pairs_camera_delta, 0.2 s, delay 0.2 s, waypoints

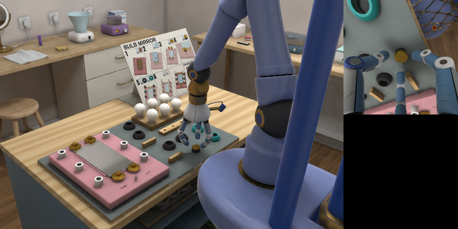R 83 90 1224, -1 89 46, -24 44 -86, 48, tips 0 -32 146, 27 16 147, -28 16 146. Base. Camera 696, 1 -89 -46

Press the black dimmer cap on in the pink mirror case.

position x=+1 y=+22 z=+11 rotation rx=+0.1 ry=+0.3 rz=+0.1 grip=-13 thumb thumb_x=+0 thumb_y=+8 thumb_z=+0 index index_x=-7 index_y=-4 index_z=+0 middle middle_x=+6 middle_y=-3 middle_z=+0 | base forward=+0 left=+0 turn_left=+0.0
